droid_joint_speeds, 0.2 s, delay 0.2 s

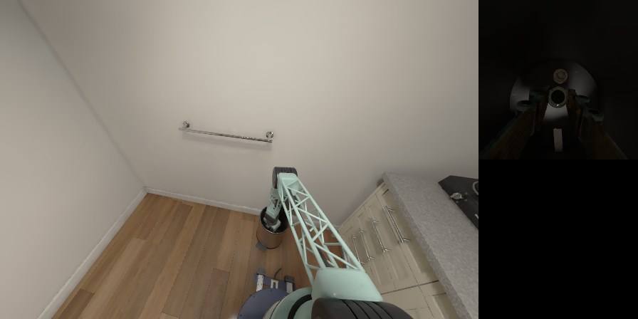R joints 3 110 73 -141 16 7, 696 -96 133, 15 -18 -97, -76 -65 0, 33. Torso joints 170. Base. Camera 63 210 1604, 73 0 -69, 0 -100 0

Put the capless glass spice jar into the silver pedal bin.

[0.00, -0.02, 0.04, -0.04, 0.01, 0.04, 1.00, 0.000, 0.000, 0.000, 0.00]
